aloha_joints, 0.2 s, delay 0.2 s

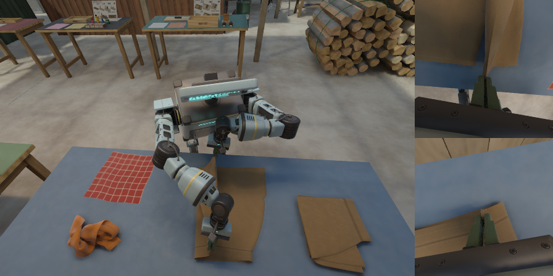R joints 137 9 -120 55 -93 75 69, 730 -186 882, 35 -35 -87, -42 -89 19, 5. L joints 133 13 -81 119 104 -85 85, 329 -37 947, -5 -16 -99, -38 -91 17, 2. Torso joints 323. Base. Camera 939 -227 1736, -67 17 -72, 27 96 -4
[2.316, 0.221, -1.414, 2.071, 1.817, -1.487, 1.485, 0.02, 2.385, 0.161, -2.101, 0.959, -1.618, 1.306, 1.208, 0.05, 0.323, 0.000, 0.000, 0.000]

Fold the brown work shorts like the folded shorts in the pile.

[2.315, 0.221, -1.414, 2.071, 1.817, -1.487, 1.484, 0.02, 2.384, 0.160, -2.102, 0.956, -1.618, 1.308, 1.208, 0.03, 0.323, 0.022, 0.064, -0.043]
